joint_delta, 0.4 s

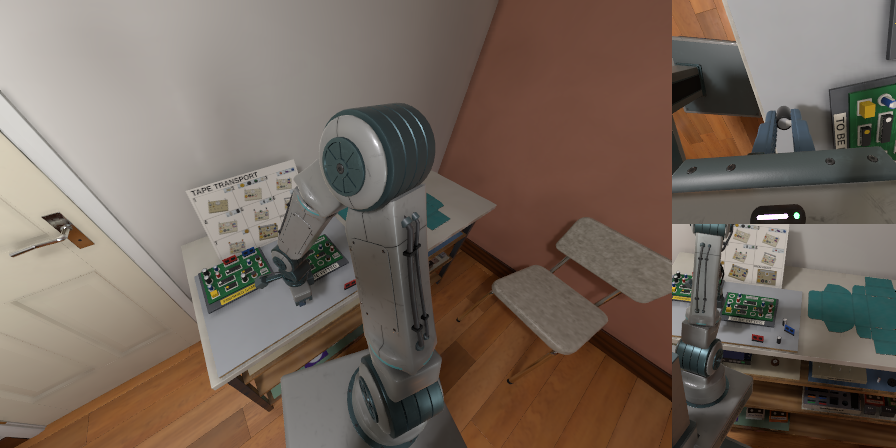R joints -5 18 22 139 -16 25 -59, 355 140 91, 1 0 -100, 99 17 1, 16. Torso joints 511. Base. Camera 2 127 727, 70 -20 -69, -27 -96 0

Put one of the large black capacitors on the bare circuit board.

R437530411418563542768484
